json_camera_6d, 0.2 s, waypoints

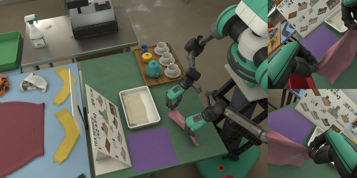R 223 102 1452, 4 75 66, -95 24 -22, 0, tips 16 44 122, 22 57 125, 4 56 124, -13 52 122, -28 55 109. L 290 206 1322, 5 63 77, 99 -13 4, 0, tips 15 -33 124, 20 -48 125, 4 -47 125, -13 -47 122, -27 -49 110. Base. Camera 1282, -7 -68 -73
{"right": {"position": [0.223, 0.102, 1.452], "rotation": [0.321, 0.619, -0.716, -0.946, 0.242, -0.215], "gripper": 0.000, "thumb": [0.016, 0.044, 0.122], "index": [0.022, 0.057, 0.125], "middle": [0.004, 0.056, 0.124], "ring": [-0.013, 0.052, 0.122], "little": [-0.028, 0.055, 0.109]}, "left": {"position": [0.290, 0.206, 1.322], "rotation": [-0.124, -0.765, 0.633, 0.991, -0.129, 0.038], "gripper": 0.000, "thumb": [0.015, -0.033, 0.124], "index": [0.020, -0.048, 0.125], "middle": [0.004, -0.047, 0.125], "ring": [-0.013, -0.047, 0.122], "little": [-0.027, -0.049, 0.110]}, "base": [0.000, 0.000, 0.000]}

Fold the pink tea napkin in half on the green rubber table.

{"right": {"position": [0.218, 0.092, 1.455], "rotation": [0.317, 0.621, -0.717, -0.947, 0.247, -0.204], "gripper": 0.000, "thumb": [0.017, 0.053, 0.118], "index": [0.021, 0.049, 0.122], "middle": [0.005, 0.054, 0.123], "ring": [-0.013, 0.052, 0.122], "little": [-0.028, 0.055, 0.109]}, "left": {"position": [0.284, 0.192, 1.322], "rotation": [-0.124, -0.766, 0.630, 0.990, -0.134, 0.033], "gripper": 0.001, "thumb": [0.017, -0.052, 0.118], "index": [0.020, -0.037, 0.120], "middle": [0.005, -0.043, 0.122], "ring": [-0.013, -0.048, 0.122], "little": [-0.027, -0.050, 0.110]}, "base": [0.000, 0.000, 0.000]}
